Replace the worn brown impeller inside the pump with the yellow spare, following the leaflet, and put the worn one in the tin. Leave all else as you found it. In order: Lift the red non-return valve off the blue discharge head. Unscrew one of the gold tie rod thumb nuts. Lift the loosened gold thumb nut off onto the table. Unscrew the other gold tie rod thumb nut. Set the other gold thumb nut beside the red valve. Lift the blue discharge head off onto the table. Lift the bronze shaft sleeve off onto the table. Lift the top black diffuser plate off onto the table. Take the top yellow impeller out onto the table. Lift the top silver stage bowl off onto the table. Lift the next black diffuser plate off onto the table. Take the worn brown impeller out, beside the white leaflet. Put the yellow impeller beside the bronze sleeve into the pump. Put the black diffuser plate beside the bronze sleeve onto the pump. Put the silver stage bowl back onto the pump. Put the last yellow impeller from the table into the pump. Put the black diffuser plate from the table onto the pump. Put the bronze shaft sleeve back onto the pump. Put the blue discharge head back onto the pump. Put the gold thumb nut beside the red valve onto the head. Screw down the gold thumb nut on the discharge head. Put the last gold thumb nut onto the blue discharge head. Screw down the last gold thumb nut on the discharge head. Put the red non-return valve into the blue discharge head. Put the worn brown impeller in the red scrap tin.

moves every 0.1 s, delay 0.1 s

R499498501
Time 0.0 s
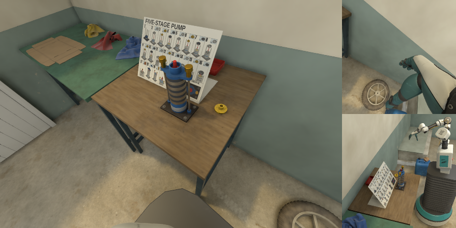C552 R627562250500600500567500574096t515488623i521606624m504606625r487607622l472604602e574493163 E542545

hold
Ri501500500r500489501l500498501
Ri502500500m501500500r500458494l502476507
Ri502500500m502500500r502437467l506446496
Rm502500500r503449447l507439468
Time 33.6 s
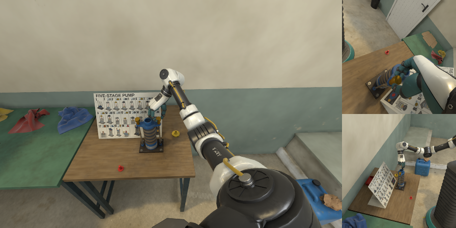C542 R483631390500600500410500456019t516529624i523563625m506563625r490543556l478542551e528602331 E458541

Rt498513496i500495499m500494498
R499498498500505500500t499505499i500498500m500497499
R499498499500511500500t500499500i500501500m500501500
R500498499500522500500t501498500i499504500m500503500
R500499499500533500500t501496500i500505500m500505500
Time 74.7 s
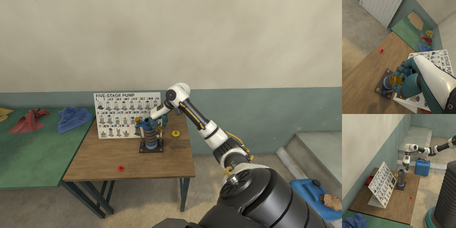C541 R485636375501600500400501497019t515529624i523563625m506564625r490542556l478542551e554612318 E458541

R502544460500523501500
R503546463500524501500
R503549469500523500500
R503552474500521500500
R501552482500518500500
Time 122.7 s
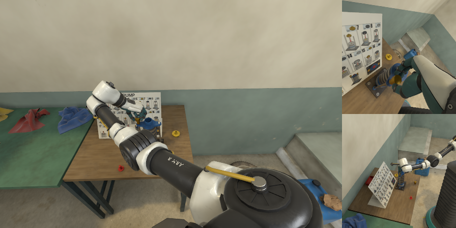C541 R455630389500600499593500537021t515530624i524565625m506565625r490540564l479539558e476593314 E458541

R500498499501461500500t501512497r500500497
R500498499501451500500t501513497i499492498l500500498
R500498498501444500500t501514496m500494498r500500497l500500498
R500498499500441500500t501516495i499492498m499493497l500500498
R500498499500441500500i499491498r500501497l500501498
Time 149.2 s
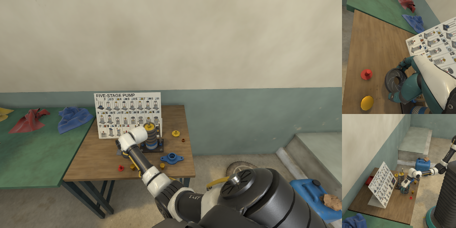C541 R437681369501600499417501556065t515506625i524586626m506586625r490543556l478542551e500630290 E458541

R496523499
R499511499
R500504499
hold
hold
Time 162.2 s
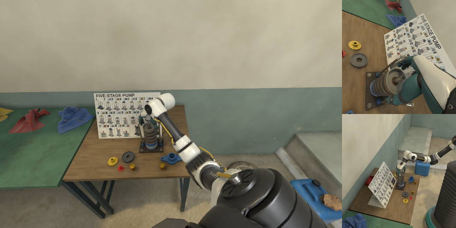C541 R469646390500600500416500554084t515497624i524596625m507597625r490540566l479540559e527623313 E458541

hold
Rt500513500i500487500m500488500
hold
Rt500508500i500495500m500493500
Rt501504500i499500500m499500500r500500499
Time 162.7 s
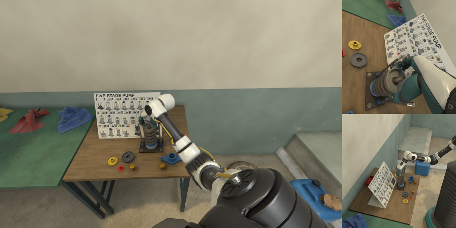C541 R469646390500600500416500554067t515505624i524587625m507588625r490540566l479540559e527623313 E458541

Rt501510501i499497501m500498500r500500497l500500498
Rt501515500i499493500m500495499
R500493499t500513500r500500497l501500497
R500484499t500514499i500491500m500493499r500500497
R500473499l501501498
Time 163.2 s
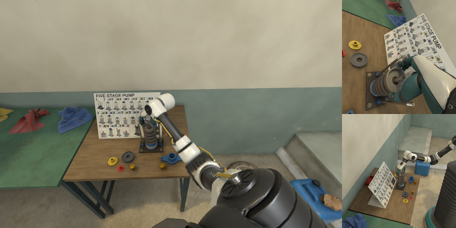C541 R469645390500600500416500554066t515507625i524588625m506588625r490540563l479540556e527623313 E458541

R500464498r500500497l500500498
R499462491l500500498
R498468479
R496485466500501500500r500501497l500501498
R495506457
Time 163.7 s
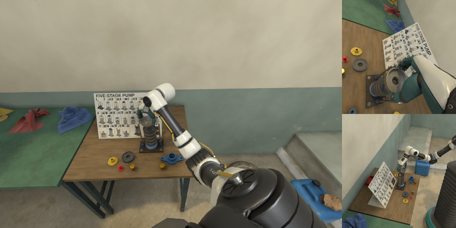C542 R469631385500600500416500554066t514507624i524587626m506588625r490540559l479540554e527620315 E458541

R494525454
R495534458r500501499l500501498
R495541464
R496545473
R497549480r499501499
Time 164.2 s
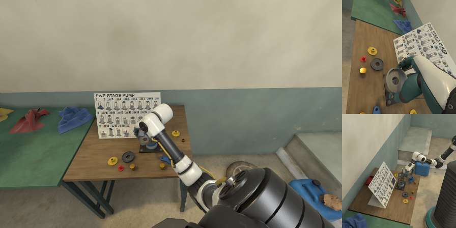C541 R466646366500600500417500555066t514507624i524587626m506588625r490542557l478542551e527632298 E458541

R498551486
R499552490500501500500
R499553493
R499551495
R500546497
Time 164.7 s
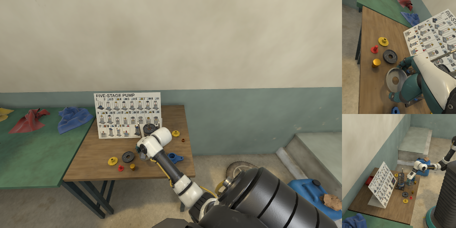C541 R465673361500600500417500556066t514507624i524587626m506588625r489542556l478542551e528637284 E458541

R500536498
R500524498
R500511499
hold
hold
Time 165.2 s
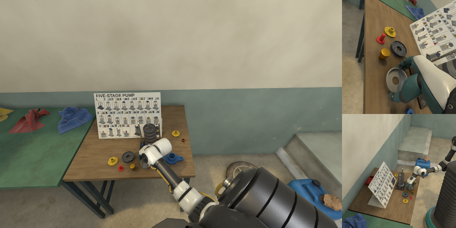C541 R465687360500600500417500556066t514507624i524587626m506588625r489542556l478542551e527638280 E458541

R499498499
hold
Rt501511500i499494500m500495500
Rt500504500i500498500m500498500
Rt500499500i500501500m500501500
Rt500497500i500503500m500503500
Rt500495500i500505500m500505500
Rt500491500i500509500m500508500r500500503l500498504
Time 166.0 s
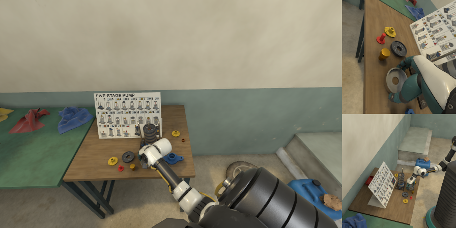C541 R465687360500600500417500556069t514505624i524589626m506589625r489542556l478542551e527638280 E458541

R500499499t501493500i499506500m500506500r500499504l500499503
Rm500503500r501498507l501498506
R500497499r500499504l501499503
R500488499r500501503
R500477499t500501500r500500502l500500502
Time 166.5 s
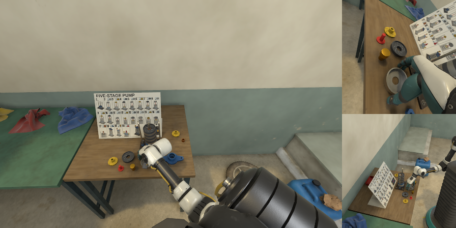C541 R465687360500600500417500556085t515497624i524597626m506596625r490541563l478539556e528638280 E458541

R500462500r500499503
R499450501
R499442502l501500502
R499442502
R500440505
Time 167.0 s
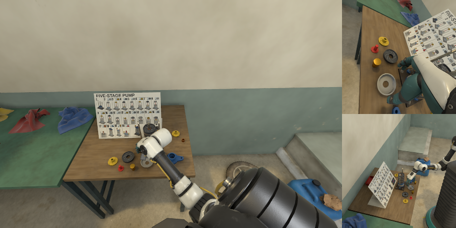C541 R465668361500600500417500556084t515498624i523597626m506596625r490540566l478539558e528637284 E458541

R500441508500499499500
R501442512
R501444517
R503449526
R504457536
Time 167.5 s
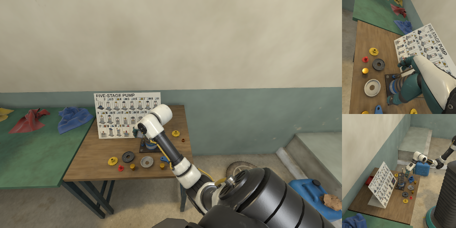C541 R466637367501600501417500555084t515498624i523597626m506596625r490540566l479539560e526629303 E458541

R505473546
R505490550
R504512541500499501500
R503529525
R502539510
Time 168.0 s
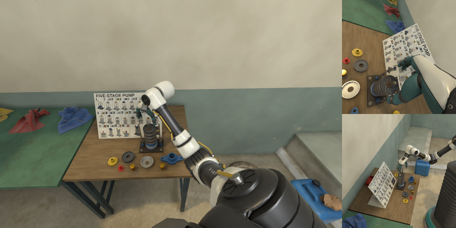C541 R468630387500600499416501555084t515498624i523597626m506596625r490540566l479539560e526619316 E458541

R501540502
R500535498
R500527498
R499514498
R499505498
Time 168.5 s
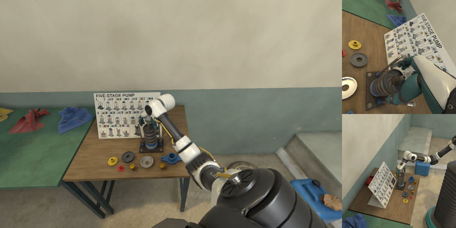C541 R469648390500600500416500554084t515498624i523597626m506596625r490540566l479539560e527623312 E458541

hold
hold
hold
Rt500511500i500489500m500488500
R500498499t500512500
Rt500511500i500490500m500489500
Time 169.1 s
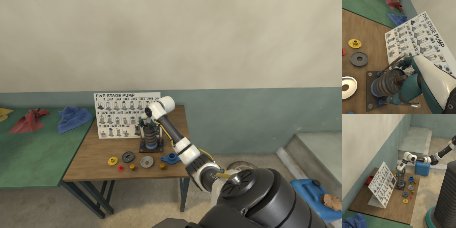C541 R469650390500600500416500554079t515500625i523594626m506594625r490540566l479539560e527623312 E458541

Rt500498500i500501500m500501500
Rt500503500i500500499m500498500
Rt500509500i500498500m500496499r500500497l500500498
R500492498t500510500i500496500
R500483499t500510500i500495500m500494499r500500497l501500497
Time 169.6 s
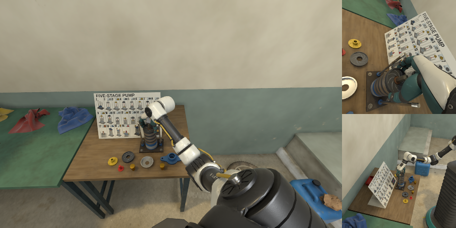C541 R469649390500600500416500554066t515506625i524587625m506587625r490540564l479539558e527623312 E458541

R500472499r500500497l501501497
R500464499
R505459498r500500497l500500498
R515457499r500500497l500500498
R530464499
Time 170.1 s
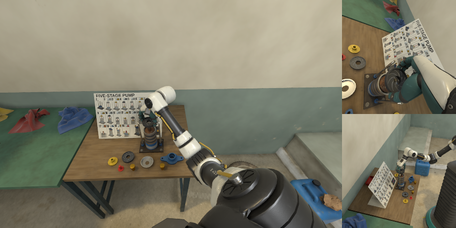C541 R470635390500600500416500554065t515506625i524586625m506586625r490540560l479540555e527620315 E458541

R545477500r500501497l500501498
R554494499500501500500
R555507499
R547521499r500501499l500501498
R536535499
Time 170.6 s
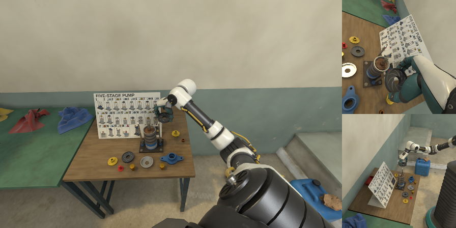C541 R493630390500600501417500555065t515506625i524586625m506586625r490541557l478541552e557610319 E458541

R526546499
R518552499r499502499
R513554500
R509556500
R506556499500501499500
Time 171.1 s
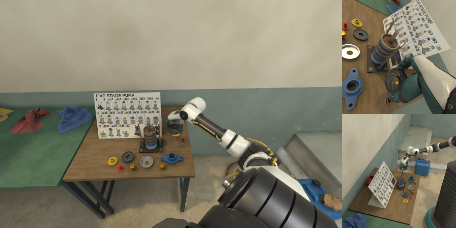C541 R505655390500600500417500555065t515506625i524586625m506586625r490543556l478542551e570608312 E458541

R504556499
R502553499
R501550499
R500540499
R500526499
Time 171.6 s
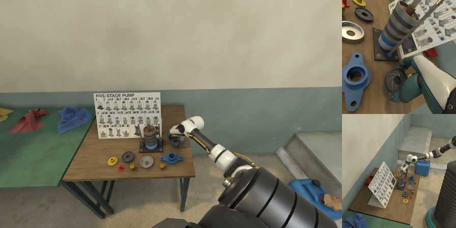C541 R506682390500600500417500556065t515506625i524586625m506586625r490543556l478542550e559620306 E458541

R500513499
hold
hold
hold
hold
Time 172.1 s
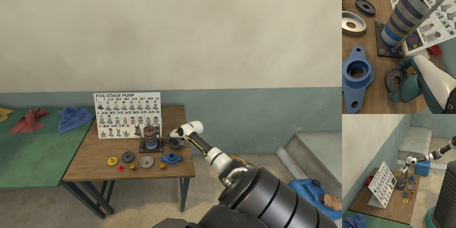C541 R507688390500600500417500556065t515506625i524586625m506586625r490543556l478542550e555623305 E458541

R499498499
hold
R499498500
hold
R499498499
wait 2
Rt500505500i499498500m500497500
Rt499500500i500499500m500499500
Rt500498500i500502500m500502500
Rt500496500i500504500m500504500
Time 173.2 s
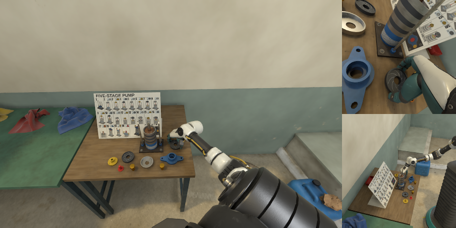C541 R506688391500600500417500556066t515505624i524587625m506587625r490543556l478542550e554623305 E458541

Rt500492500i500511500m500510500r500499502l500499501
Ri500509500r501497503l501498505
Rt500496500i500505500r500499505l500499504
Rm500501500r500499503l501498504
R500495499r500501505l501499504
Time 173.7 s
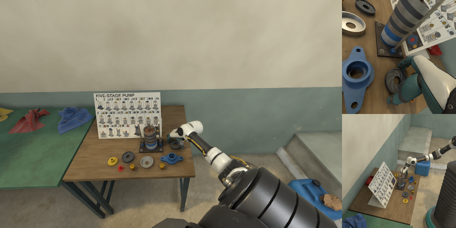C541 R506688391500600500417500556085t515497624i524597625m506596625r490541559l478540554e554623305 E458541

R500489499r500499505l501499504
R499485499r500499505
R499483499r500500502
R500487499r500500501l500500501
R500492499
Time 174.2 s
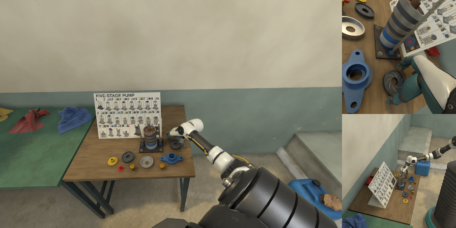C541 R506683391500600500417500556085t515497625i524597625m506596625r490540566l479539559e557622305 E458541

hold
R499498499
hold
R499497499t500505500i500494500m500494500
R499488499500501500500t500511500i500488500m500488500
R499477499500502500500t500511500i500488500m500488500
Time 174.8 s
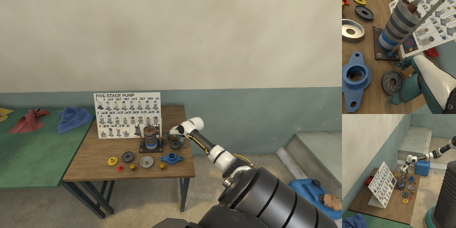C541 R506681390500600500417500556078t515500625i524593625m506593625r490540566l478539560e558621306 E458541

R499461500500503500500t500510500i500488500m500488500
R497449500500504500500t500510500i500488500m500488500
R495442500500505500500t500510500i500488500m500488500
R492442500500506500500t500510500i500495500m500495500
R488442501500505500500t500509500i500495500m500495500
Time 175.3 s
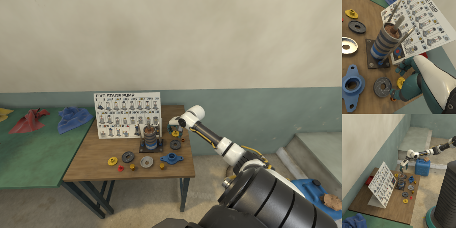C541 R505660391500600500421500561042t515516625i524574625m506573625r490540566l478539560e566614308 E458541

R484443502500505500500t500501500
R477446504499504500500t500503499i500494499m500495499r500500497l501501498
R469451506500504500500i500499500m500499500r499500500l501500500
R459459505500505500500t500507499i500498500m500498500r500500499l500500499
R452469503500505500500t500501500i500501500m500500501r500500502l500500501
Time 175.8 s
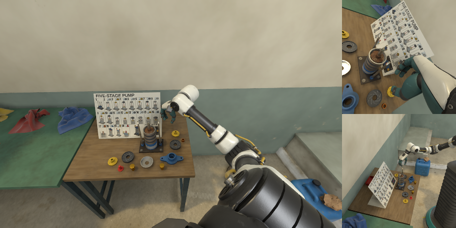C541 R494634393500600500426500568031t515523624i524569625m506569625r490540565l479539559e560611316 E458541

R448486497500505500500t500504500i499498500m500498500r500500499l500500499
R448501491500505500500t500498501i500501500m500501500r500500501l500500501
R457518488500504500500
R469528490500503500500m500502500
R485536493
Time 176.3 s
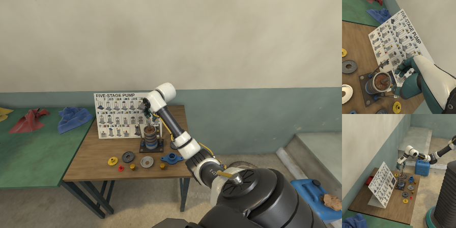C541 R472633391500600500432500573030t515524625i524569625m506569625r490540566l478539559e527621315 E458541

R495537497501501500500
R501533499
R500526499
R500514498
hold
